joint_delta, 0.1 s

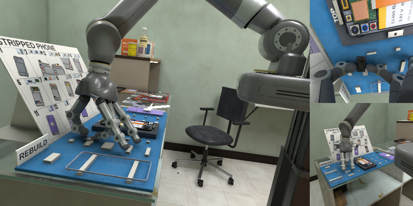R joints -2 52 38 102 -47 42 -135, 524 333 18, -3 16 -99, -100 -4 2, 25, tips 0 -25 158, 30 125 157, 0 23 160, -30 120 161. Torso joints 906. Base. Camera 192 749 240, 34 -92 -21, -93 -37 10

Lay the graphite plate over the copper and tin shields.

R499503498498499498501499t500500500i500500500m500500500r500504496 B500500500
